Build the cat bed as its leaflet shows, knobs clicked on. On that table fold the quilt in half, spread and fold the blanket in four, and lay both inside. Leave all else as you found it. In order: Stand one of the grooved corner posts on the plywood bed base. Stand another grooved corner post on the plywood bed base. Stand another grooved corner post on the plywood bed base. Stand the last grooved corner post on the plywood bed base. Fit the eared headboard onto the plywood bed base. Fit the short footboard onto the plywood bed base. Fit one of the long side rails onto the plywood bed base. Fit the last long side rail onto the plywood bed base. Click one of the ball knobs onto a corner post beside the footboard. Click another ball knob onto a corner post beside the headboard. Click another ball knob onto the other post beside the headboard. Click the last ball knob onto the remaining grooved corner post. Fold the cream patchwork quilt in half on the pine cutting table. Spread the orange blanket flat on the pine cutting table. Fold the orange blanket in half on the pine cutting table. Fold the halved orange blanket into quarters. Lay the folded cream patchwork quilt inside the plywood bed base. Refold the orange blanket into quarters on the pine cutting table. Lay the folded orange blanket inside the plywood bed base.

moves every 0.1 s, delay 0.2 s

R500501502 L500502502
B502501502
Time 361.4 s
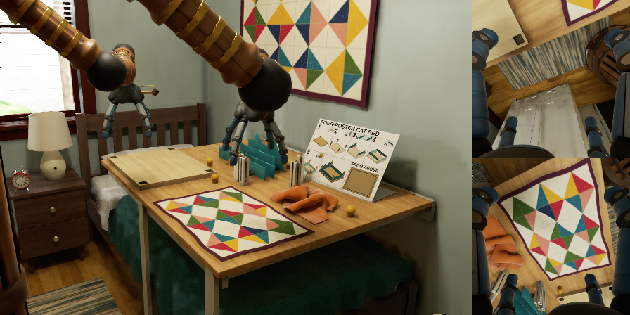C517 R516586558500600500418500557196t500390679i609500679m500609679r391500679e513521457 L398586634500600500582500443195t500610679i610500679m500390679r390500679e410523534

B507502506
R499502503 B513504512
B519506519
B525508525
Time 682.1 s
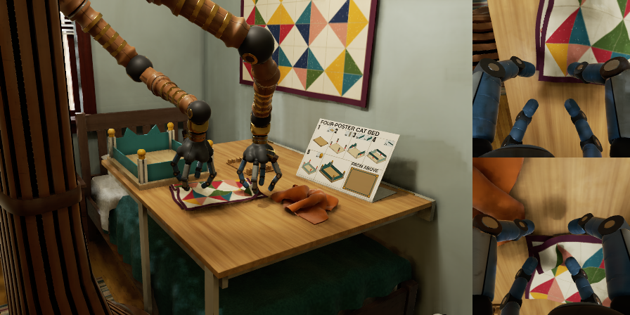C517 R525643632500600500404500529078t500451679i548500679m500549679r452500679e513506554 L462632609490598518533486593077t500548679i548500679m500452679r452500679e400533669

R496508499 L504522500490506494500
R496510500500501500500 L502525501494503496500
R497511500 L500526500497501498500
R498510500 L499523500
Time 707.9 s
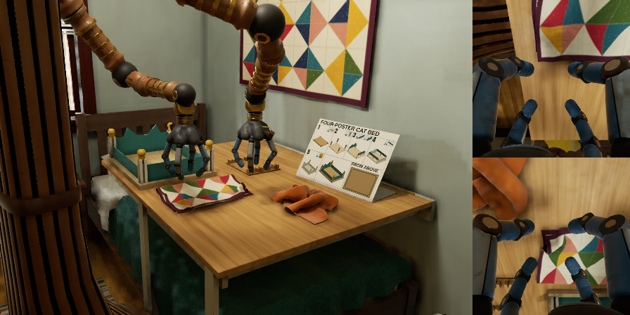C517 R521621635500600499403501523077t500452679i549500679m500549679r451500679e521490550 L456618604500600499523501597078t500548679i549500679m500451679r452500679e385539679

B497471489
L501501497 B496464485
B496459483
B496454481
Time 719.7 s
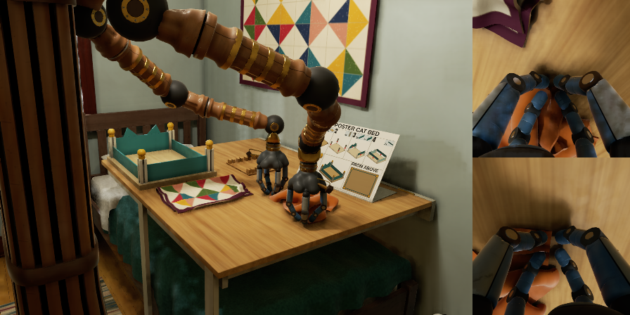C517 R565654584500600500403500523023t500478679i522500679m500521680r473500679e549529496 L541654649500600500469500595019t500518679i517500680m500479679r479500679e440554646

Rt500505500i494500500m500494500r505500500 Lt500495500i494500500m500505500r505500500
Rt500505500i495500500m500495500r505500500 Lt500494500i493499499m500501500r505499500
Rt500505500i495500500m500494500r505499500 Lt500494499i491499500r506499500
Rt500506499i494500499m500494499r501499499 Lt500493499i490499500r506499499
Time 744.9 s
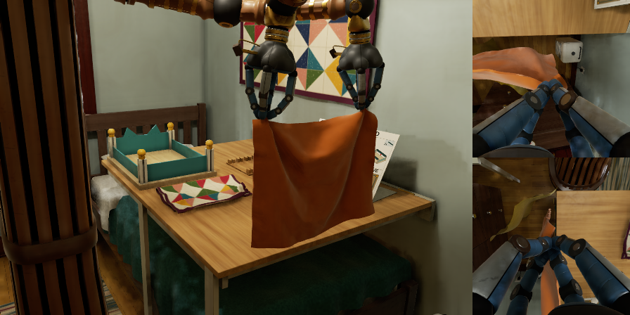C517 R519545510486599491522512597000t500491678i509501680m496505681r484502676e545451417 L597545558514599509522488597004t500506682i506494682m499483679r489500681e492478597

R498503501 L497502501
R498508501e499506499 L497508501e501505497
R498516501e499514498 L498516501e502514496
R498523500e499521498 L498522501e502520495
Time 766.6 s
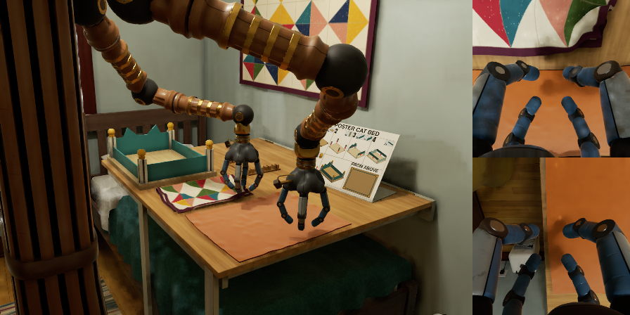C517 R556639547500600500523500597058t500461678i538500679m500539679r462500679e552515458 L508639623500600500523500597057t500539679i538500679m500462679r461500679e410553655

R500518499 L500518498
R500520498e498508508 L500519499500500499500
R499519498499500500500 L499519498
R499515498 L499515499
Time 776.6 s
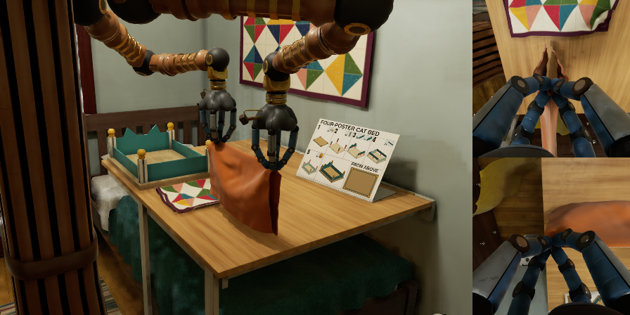C517 R527588533500600500523500597005t500490678i516500679m499514677r487499680e554484438 L483588605500600500524500597005t500510679i513501679m500485679r484499678e406527674

R479501486 L479501487
R480501486 L480501488
R482501488500500500500 L481501489
R484501490e499499497 L484501490
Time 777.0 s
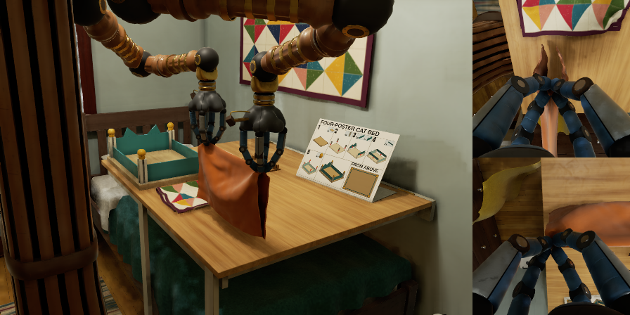C517 R519588527500600500523500597005t500490678i516500679m499514677r487499680e553485435 L475588599500600500524500597005t500510679i513501679m500485679r484499678e402528674

R487501493e500497499 L488501492e500495504
R491500495e500497500 L491501495e503489505
R495500497 L495500498e503491504
R498501499
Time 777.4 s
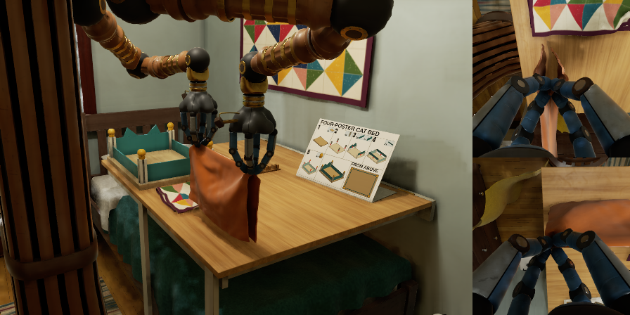C517 R512588524500600501523499597005t500490678i516500679m499514677r487499680e552486433 L468588596500600500524500597005t500510679i513501679m500485679r484499678e401527675

hold
hold
hold
hold
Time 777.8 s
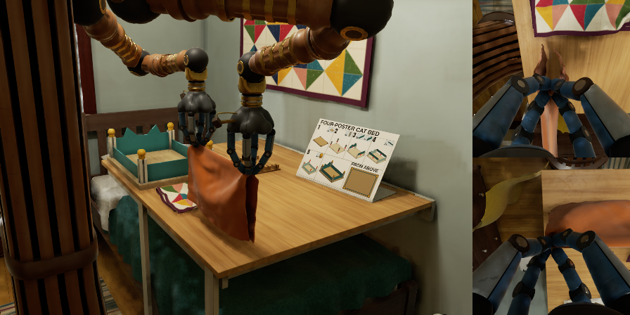C517 R512588523500600500523500597005t500490678i516500679m499514677r487499680e552486433 L468588595500600500524500597005t500510679i513501679m500485679r484499678e402527675

hold
hold
hold
hold
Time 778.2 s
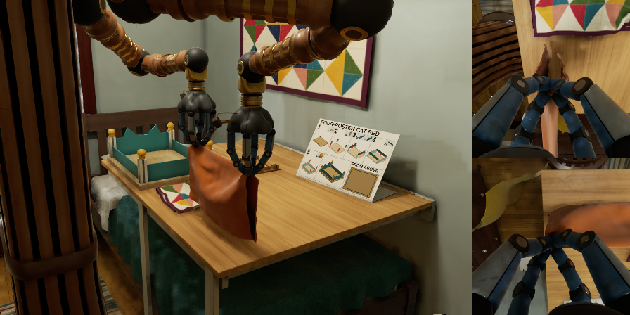C517 R512588523500600500523500597005t500490678i516500679m499514677r487499680e552486433 L468588595500600500524500597005t500510679i513501679m500485679r484499678e402527675

hold
hold
hold
hold
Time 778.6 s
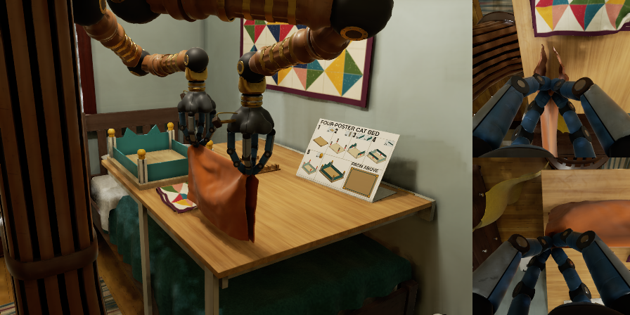C517 R512588523500600500523500597005t500490678i516500679m499514677r487499680e552486433 L468588595500600500524500597005t500510679i513501679m500485679r484499678e402527675

hold
hold
hold
hold
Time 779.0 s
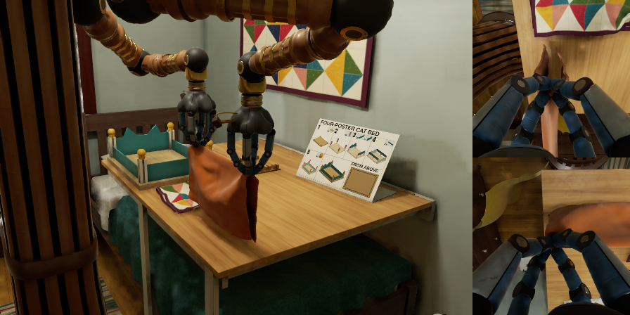C517 R512588523500600500523500597005t500490678i516500679m499514677r487499680e552486433 L468588595500600500524500597005t500510679i513501679m500485679r484499678e402527675

hold
hold
hold
hold
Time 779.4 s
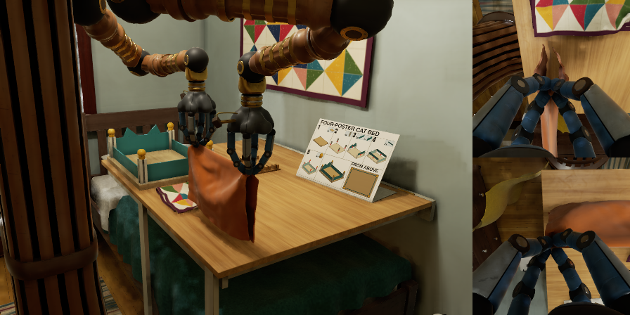C517 R512588523500600500523500597005t500490678i516500679m499514677r487499680e552486433 L468588595500600500524500597005t500510679i513501679m500485679r484499678e402527675

hold
hold
hold
hold
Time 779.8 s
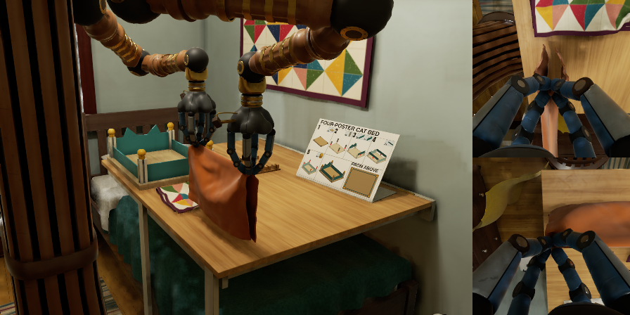C517 R512588523500600500523500597005t500490678i516500679m499514677r487499680e552486433 L468588595500600500524500597005t500510679i513501679m500485679r484499678e402527675

hold
hold
hold
hold
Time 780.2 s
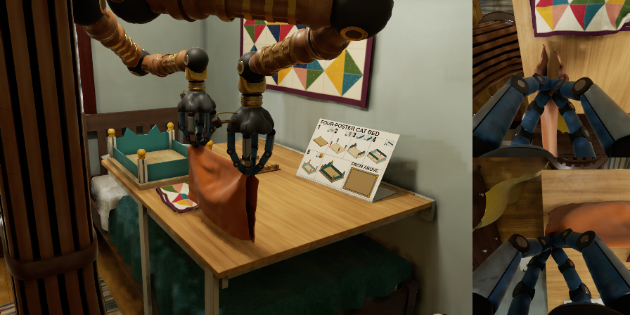C517 R512588523500600500523500597005t500490678i516500679m499514677r487499680e552486433 L468588595500600500524500597005t500510679i513501679m500485679r484499678e402527675

hold
hold
hold
R501503501 L501504501
R504507502 L503507503
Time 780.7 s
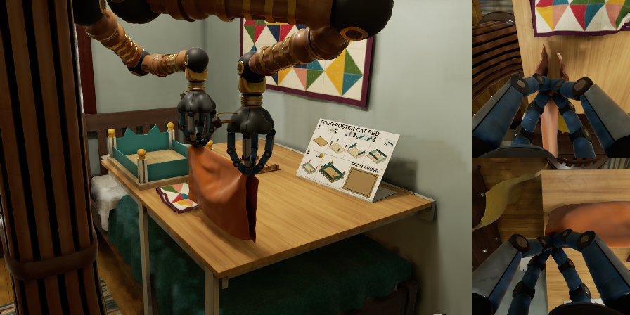C517 R512588523500600500523500597005t500490678i516500679m499514677r487499680e552486433 L468588595500600500524500597005t500510679i513501679m500485679r484499678e402527675

R507510504 L506510504
R508513505 L508513506
R511515507 L511516508
R513516509 L513517509500499499500
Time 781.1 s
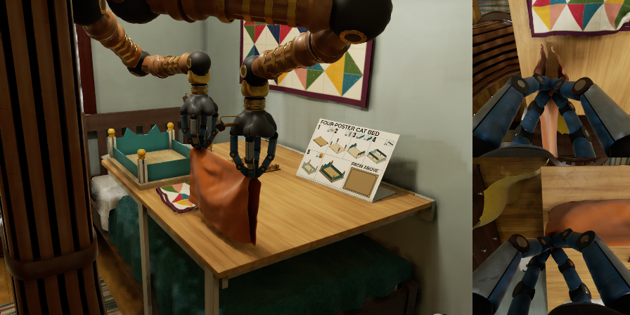C517 R515592525500600500523500597005t500490678i516500679m499514677r487499680e552489434 L471592597500600500524500597005t500510679i513501679m500485679r484499678e402527674

R515516510 L514516509
R515515510 L515515510
R516514510e503501510 L516514511
R516513510 L516513511
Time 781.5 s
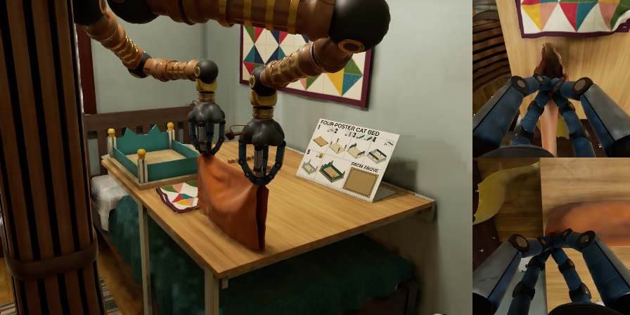C517 R522599530500600500523500597005t500490678i516500679m499514677r487498680e553492437 L478599601500600500523500597005t500510679i513501679m500485679r484499678e403529674

R516513510 L516513511
R516514510 L516514511
R516514510 L515514511
R515514511 L515514511
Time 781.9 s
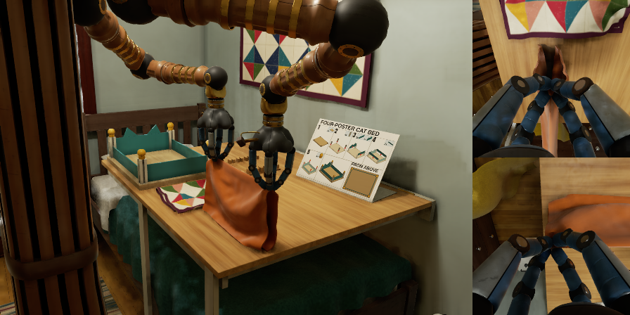C517 R530605534500600500523500597005t500490678i516500679m499514677r487498680e554495442 L486605606500600500523500597005t500510679i513501679m500485679r484499678e406530673

R515514511 L515514511
R515515510 L515515510
R515515509e502503512 L515515510
R515515509e502503513 L515515510
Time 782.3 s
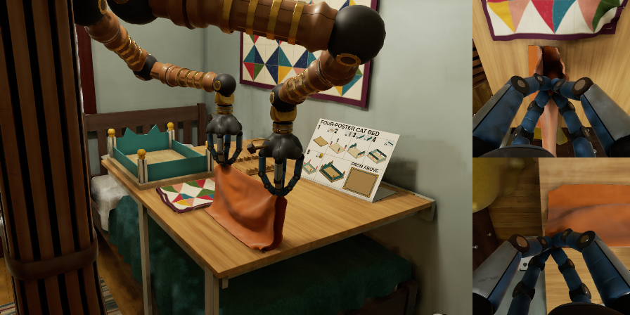C517 R537612539500600500523500597005t500490678i516500679m499514677r487498680e554499446 L493611611500600500523500597005t500510679i513501679m500485678r484499678e409531671

R516515510 L515515510
R515515510 L514515510
R515515510 L514515510
R515515510 L515515510
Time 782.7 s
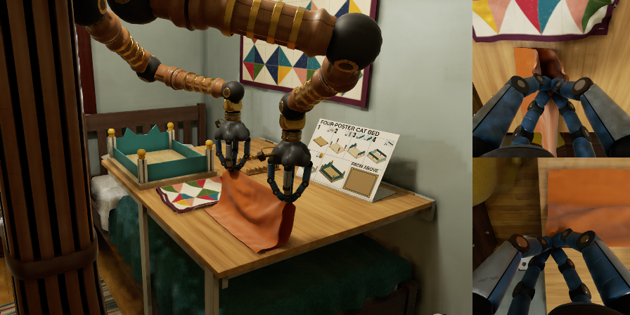C517 R545618543499600500523500597005t500490678i516500679m499514677r487498680e555502451 L501618615500600500523500597005t500510679i513501679m500485678r484499678e413533669

R515515510 L515515510
R514515510 L515515510
R515515509 L515516510
R515515510e500506516 L515516510
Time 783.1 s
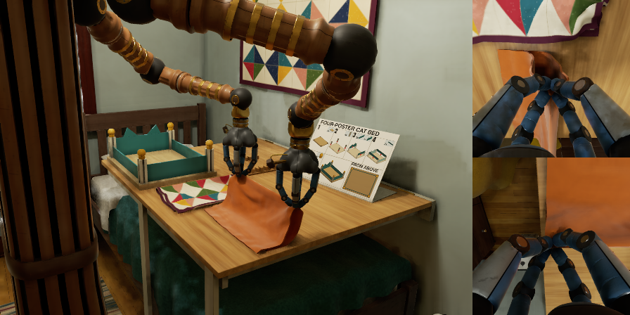C517 R551624548499600500523500597004t500490678i516500679m499514677r487498680e555505454 L507624619500600500523500597005t500510679i513501679m500485678r484499678e416534667

R515516510e500506517 L514515510
R515516510 L514515511
R515515509 L515515510
R515515509 L515515510
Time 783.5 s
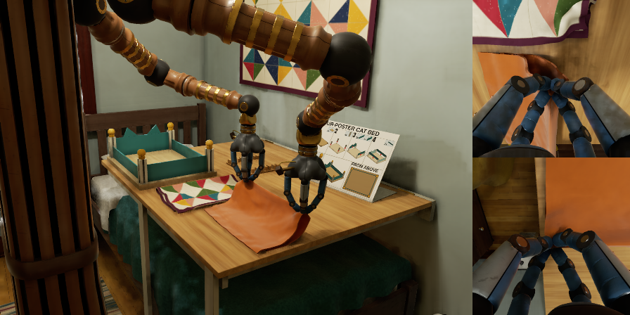C517 R559632553499600500523500597004t500490678i516500679m499514677r487498680e554511462 L515632624500600499523501597005t500510679i513501679m500485678r484499678e422536664

R514515510 L515515510
R515515510 L514516510
R515515510 L514515510
R516514510e498507520 L515514510
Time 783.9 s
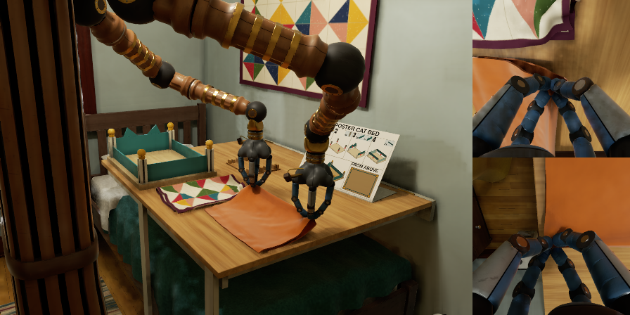C517 R566639557499600500523500597004t500490678i516500679m499514677r487498680e553516468 L522639629500600499523501597005t500510679i512501679m500485678r484499678e428538660

R516513510e497506521 L516513511e520498491
R515513510e496508520 L516514511
R514512509 L514512510
R513510508 L512510508
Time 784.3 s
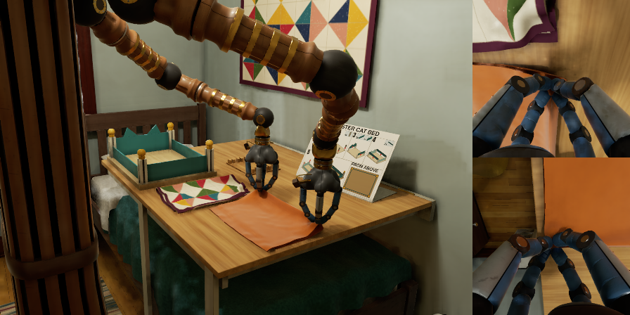C517 R573644561499600500523500597004t500490678i516500679m499514677r487498680e552518474 L529644633500600499523501597005t500510679i512501679m500485678r484499678e433538657

R509507506 L509507506
R506505503 L505505504
R502503502
L499501500
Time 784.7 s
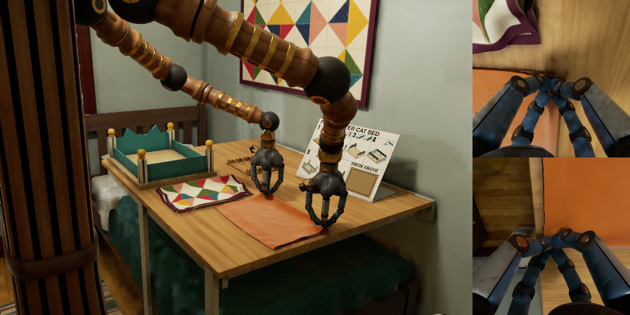C517 R578648564499600500523500597004t500490678i516500679m499514677r487498680e550522480 L535648636500600499523501597005t500510679i512501679m500485678r484499678e438538653

L499501500
hold
R500499499 L499500500
R499496499 L498496500
R499492499500500499500 L498492499
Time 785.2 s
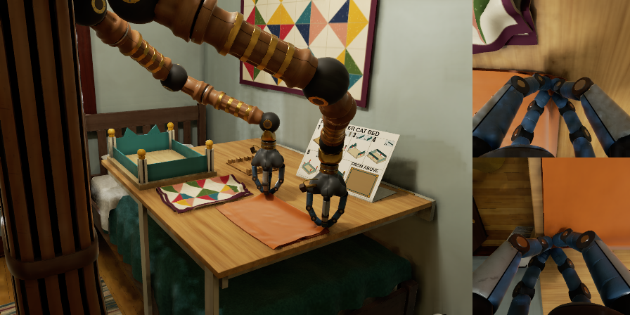C517 R579649565500600500523500597003t500490678i516500679m498513677r487498680e550523481 L535649636500600500523500597005t500510679i512501679m500486678r484499678e439539652

R498486499 L498486499501500499500
R498482499500500499500 L498482499
R497478498501500498500e507484493 L497478499501500499500
R497475498e508481493 L497475499501501499500
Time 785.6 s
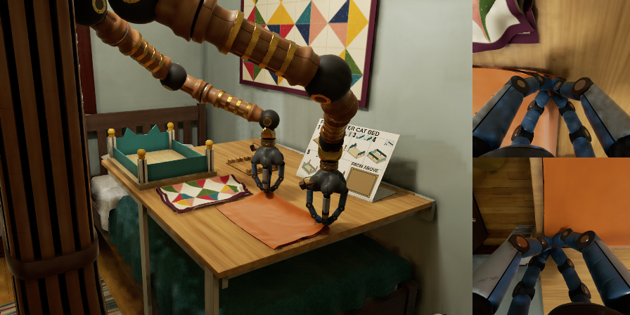C517 R579644564501600500523499597003t500490678i516500679m498513677r487498680e552519478 L535644636501600501523499597005t500510679i512501679m500486678r484499678e437537655

R498474499501500499500e507482493 L497474499501501499500e498486511
R498474499501500499500e506483493 L497475499501500499500e499486510
R497474498501500498500e505483493 L498475498501500499500e498487508
R497474498e505484494 L498474499501500499500e498488508
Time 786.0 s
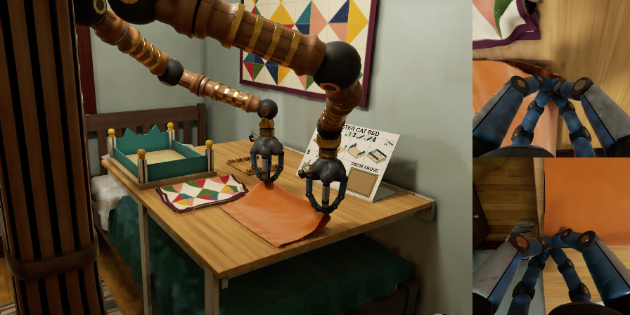C517 R578633564504600502523497597003t500490678i516500678m498513677r487498680e555511473 L534633636504600502523497597005t500510679i512501679m500486678r484499678e434532660

R498475498500500499500e504484495 L497474499501500499500e498488508
R498475499501500499500e504484495 L497475498501500499500e499488507
R499474500501500498500 L499474500501500499500e500487507
R500474500501500498500 L500475501501500498500e500487507
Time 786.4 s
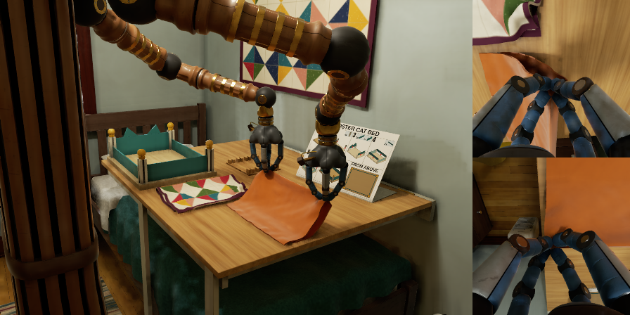C517 R577621564506600504523495597003t500490678i516500678m498513677r487498680e556503468 L533621635506600504523495597005t500510679i512501679m500486678r484499678e432527664

R501475501501500497500 L501475501502500497500
R502475502502500496500 L503475502502500497500
R504475503503500496500 L504475503502500497500
R505475503503500496500e502485496 L504475503503500496500
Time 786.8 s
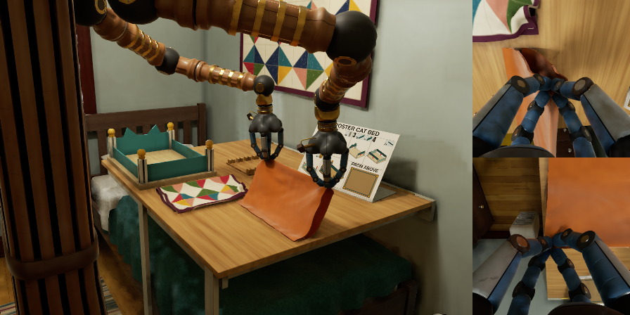C517 R578610564510599506523492597003t500490678i516500678m498513677r487498680e558497465 L534610636510599506523491597005t500510679i512501679m500486678r484499678e430522668

R504476503502500496500e502483498 L504475503503500496500
R505475504502500496500e502484500 L504476503503500496500
R505476505503500496500e501487497 L506477505503500496500
R508477505503500496500e501488498 L508478506503501495500
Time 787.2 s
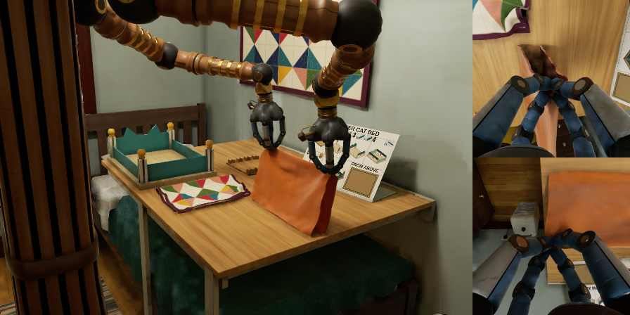C517 R581598566517598510522487597003t500490678i516500678m498513677r487498680e558490462 L537598637516598510522486597005t500510679i512501679m500486678r484499678e429517670

R512482507503500495500e501491502 L512482507503501495500
R516488510503500494500e501494506 L516487510503500495500i466499474
R519493513503500495500e501497511 L519493513503500495500
R520498513503500495500e501500512 L519498513503500495500
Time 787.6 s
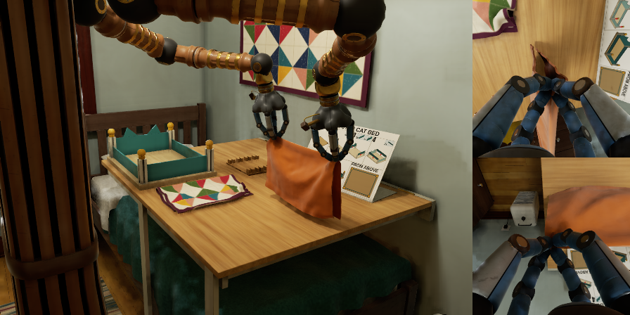C517 R585590568522597514521482596003t500490678i516500678m498513677r487498680e559486461 L541590640522597514522481596005t500510679i512501678m500486678r484499678e430514671

R518500512503500495500 L518500512503500496500
R514500510502500496500 L515500511503500496500
R511499507502500497500 L511499508502500496500e507495497
R506500504 L506500504
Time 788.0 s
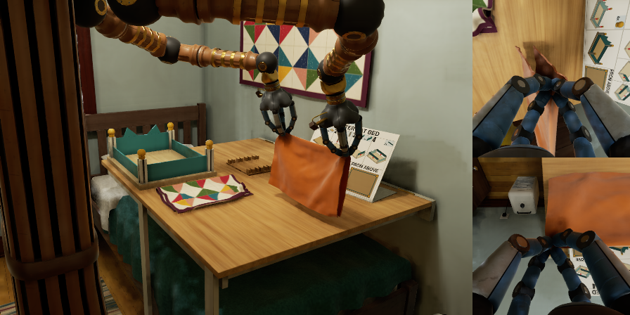C517 R595588575530594518519476595003t500490678i516500678m498513677r487498680e559486465 L551588646529594518520476595005t500510679i512501678m500486678r484499678e433513670

R502500502 L502500502501500498500
L499501500501500499500
L499500500
R499500499500500499500
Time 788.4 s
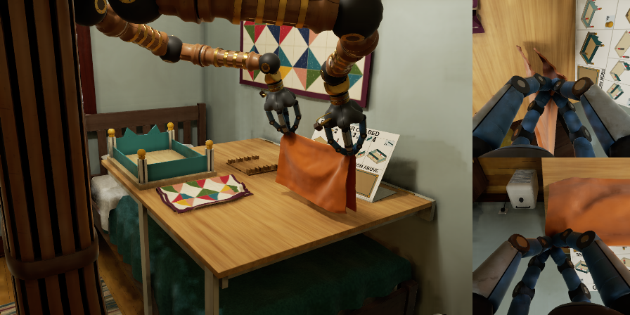C517 R598588577531593519519474595003t500490678i516500678m498513677r487498680e559487466 L554588648532593519519474595005t500510679i512501678m500486678r484499678e434513670

hold
hold
hold
hold
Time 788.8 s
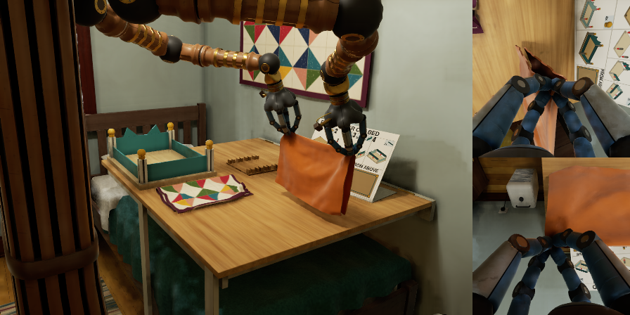C517 R598588577532593519519474595003t500490678i516500678m498513677r487498680e559487466 L555588648532593519519474594005t500510679i512501678m500486678r484499678e434513670

hold
L498500499
hold
L498500500
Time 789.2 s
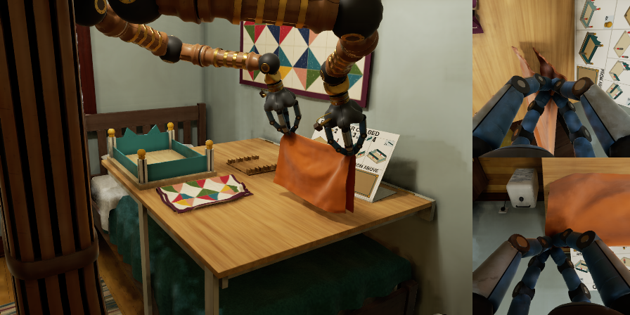C517 R598588577532593519519474595003t500490678i516500678m498513677r487498680e559487466 L555588648532593519519474594005t500510679i512501678m500486678r484499678e434513670

hold
hold
hold
hold
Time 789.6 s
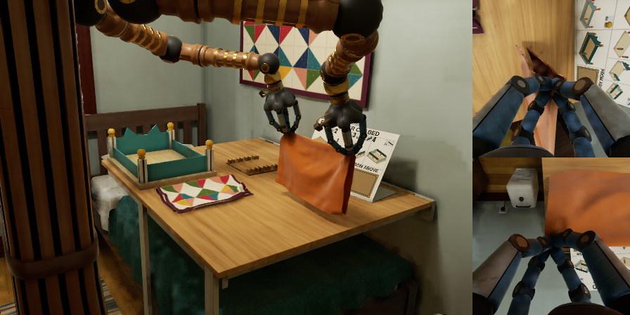C517 R598588577532593519519474595003t500490678i516500678m498513677r487498680e559487466 L554588648532593519519474594005t500510679i512501678m500486678r484499678e434513670

hold
hold
hold
hold
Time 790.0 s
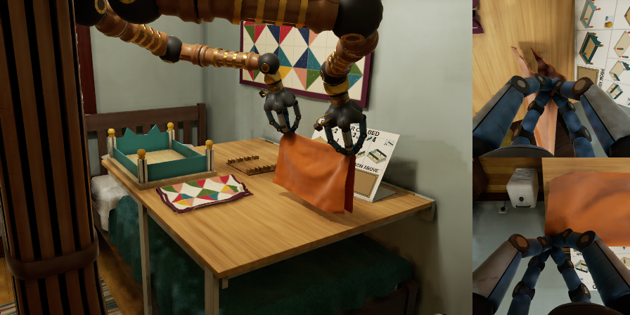C517 R598588577532593519519474595003t500490678i516500678m498513677r487498680e559487466 L554588648532593519519474594005t500510679i512501678m500486678r484499678e434513670

Le503504497
Le501517493
Le500525490
Le500527488
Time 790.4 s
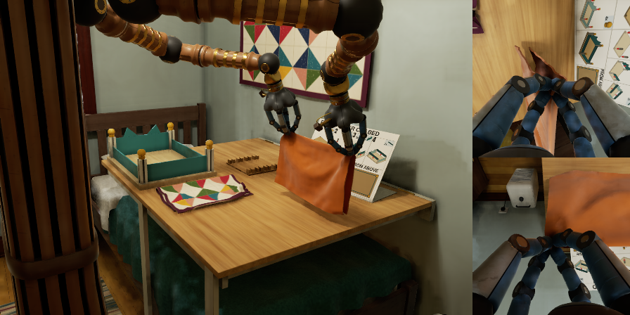C517 R598588577532593519519474595003t500490678i516500678m498513677r487498680e559487466 L554588648532593519519474595005t500510679i512501678m500486678r484499678e433516669

Le501526487
Le501527485
Le502526484
Le503524484
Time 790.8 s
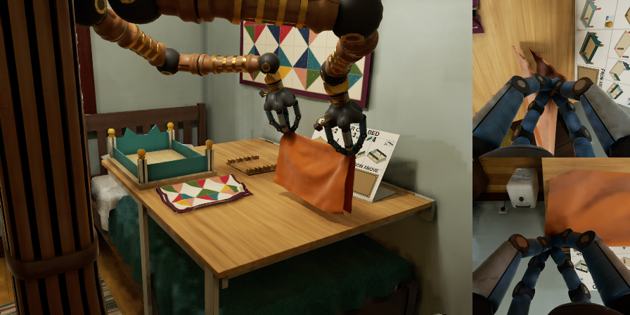C517 R598588577532593519519474595003t500490678i516500678m498513677r487498680e559487466 L554588648532593519519474595005t500510679i512501678m500486678r484499678e431529664

Le504523483
Le504522482
Le505521482
Le506519481
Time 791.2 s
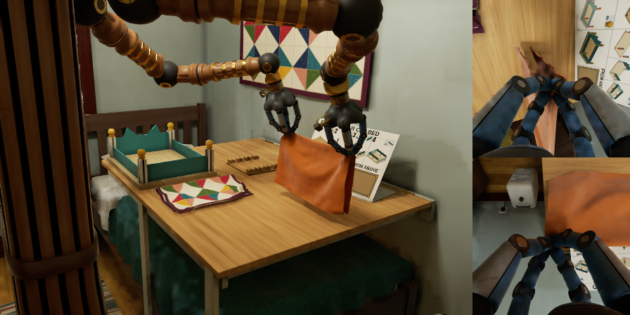C517 R598588577532593519519474595003t500490678i516500678m498513677r487498680e559487466 L554588648532593519520474595005t500510679i512501678m500486678r484499678e431540656

Le506518481
Le506517481
Le507516480
Le507514480
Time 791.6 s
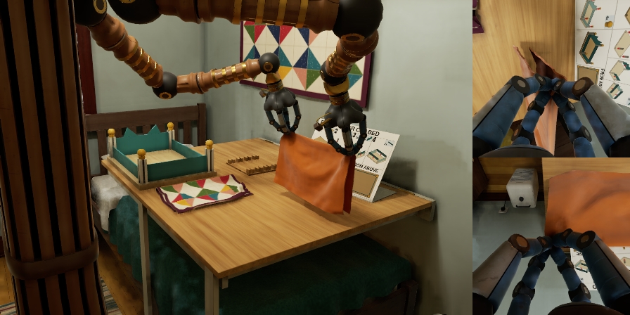C517 R598588577532593519519474595003t500490678i516500678m498513677r487498680e559487466 L554588648532593519520474595005t500510679i511501678m500486678r484499678e431550648

Le508513481
Le508512481
Le508510481
Le509509481
